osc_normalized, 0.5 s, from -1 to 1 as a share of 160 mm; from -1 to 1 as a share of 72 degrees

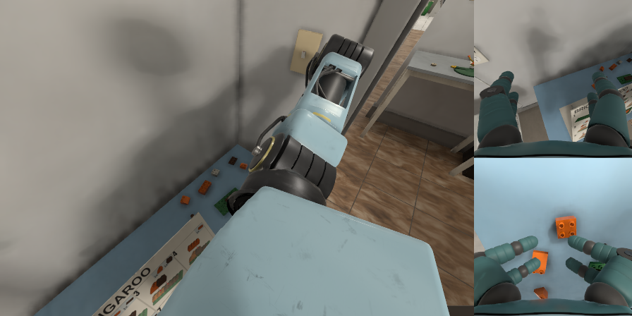R 103 -488 39, 0 0 -100, 34 94 0, 36, tips 19 -26 111, 19 26 111, -19 26 111, -19 -26 111. L 423 237 438, 63 -52 -58, -63 -78 1, 112, tips 19 66 131, 19 -66 131, -19 -66 131, -19 66 131. Base. Head -67 50. Camera 82 -72 713, 25 -59 -76, -92 -39 0

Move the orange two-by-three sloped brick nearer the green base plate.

[-0.013, 0.036, -0.058, 0.001, -0.001, -0.006, 0.36, 0.000, 0.000, 0.000, 0.000, 0.000, 0.000, 0.000, 0.000, 0.000, 0.000, 0.000, 0.000, 0.000, 0.001, 0.000, 0.000, 0.000, 0.000, -1.00, 0.000, 0.000, 0.000, 0.000, 0.000, 0.000, 0.000, 0.000, 0.000, 0.000, 0.000, 0.000, 0.000, 0.000, 0.000, 0.000, 0.000]
